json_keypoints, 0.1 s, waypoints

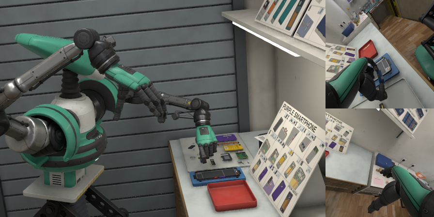R 414 -413 1301, 0 0 -100, 100 0 0, 96, tips 15 -12 123, 21 106 124, 4 106 125, -13 107 122, -28 104 102. L 421 280 901, 0 0 -100, -31 95 0, 25, tips 16 -19 107, 17 -74 108, 6 -45 64, -10 -42 58, -21 -41 52. Base. Camera 797 -1554 1650, -26 93 -27, 96 25 -9
{"right": {"points": [414.8, -412.7, 1420.9, 356.5, -412.7, 1301.1, 472.5, -412.7, 1300.7], "thumb": [14.9, -12.0, 123.1], "index": [21.1, 105.6, 124.2], "middle": [3.9, 106.3, 125.3], "ring": [-12.5, 106.7, 121.6], "little": [-28.1, 104.4, 102.2]}, "left": {"points": [420.2, 280.1, 1021.0, 413.5, 301.2, 900.9, 427.5, 258.4, 901.1], "thumb": [16.3, -19.4, 106.5], "index": [16.9, -74.1, 107.7], "middle": [6.3, -44.6, 64.3], "ring": [-9.6, -41.8, 57.7], "little": [-21.5, -40.9, 52.0]}, "base": [0.0, 0.0, 0.000]}

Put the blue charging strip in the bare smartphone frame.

{"right": {"points": [413.8, -412.8, 1420.8, 355.7, -412.8, 1300.8, 471.7, -412.8, 1300.8]}, "left": {"points": [419.2, 229.9, 1011.7, 414.7, 244.4, 891.7, 423.9, 216.1, 891.7], "thumb": [16.4, -23.7, 105.6], "index": [17.5, -69.6, 106.5], "middle": [6.3, -44.7, 64.2], "ring": [-9.8, -41.2, 57.9], "little": [-20.8, -40.1, 52.7]}}
